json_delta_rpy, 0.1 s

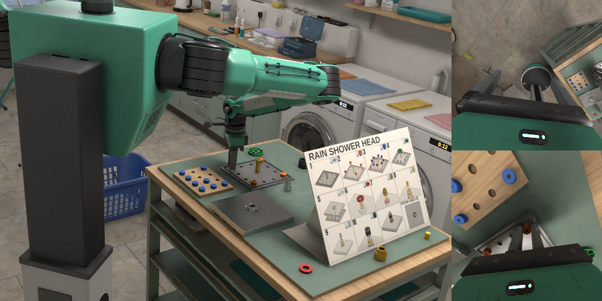R 566 -223 38, 0 0 -100, 90 43 0, 18. L 610 294 406, 0 0 -100, 0 -100 0, 110. Base. Camera -1070 -595 837, 89 22 -41, 27 -96 7

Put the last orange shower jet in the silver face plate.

{"right": {"position": {"x": 0.3, "y": 0.6, "z": 0.2}, "grip": 0.30}}
